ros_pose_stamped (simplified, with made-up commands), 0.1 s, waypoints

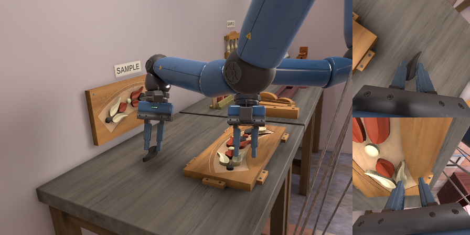R 279 32 49, -10 43 -90, -97 -24 0, 33. L 516 114 62, -5 36 -93, 90 42 11, 24. Base. Camera 68 689 366, 51 -81 -30, -85 -52 -7
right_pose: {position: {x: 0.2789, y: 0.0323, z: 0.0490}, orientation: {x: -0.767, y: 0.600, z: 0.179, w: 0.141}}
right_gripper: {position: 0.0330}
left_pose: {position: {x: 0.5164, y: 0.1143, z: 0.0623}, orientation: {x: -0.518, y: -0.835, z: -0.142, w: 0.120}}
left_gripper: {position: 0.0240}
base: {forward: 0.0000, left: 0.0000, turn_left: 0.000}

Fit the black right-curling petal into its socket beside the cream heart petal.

right_pose: {position: {x: 0.2787, y: 0.0349, z: 0.0369}, orientation: {x: -0.769, y: 0.599, z: 0.175, w: 0.141}}
right_gripper: {position: 0.0340}
left_pose: {position: {x: 0.5069, y: 0.0887, z: 0.0678}, orientation: {x: -0.445, y: -0.884, z: -0.135, w: 0.040}}
left_gripper: {position: 0.0000}
base: {forward: -0.0003, left: 0.0004, turn_left: 0.001}
